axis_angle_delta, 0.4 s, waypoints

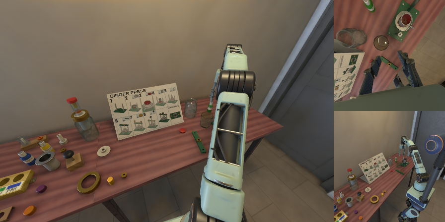R 556 -356 1175, 0 0 -100, -64 -77 0, 61. Base. Camera 4 114 1574, 78 -19 -60, -24 -97 0

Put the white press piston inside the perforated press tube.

position: 0.0 0.1 0.0; rotation: -0.29 0.94 0.19 0.2
base: -0.5 6.5 -0.1
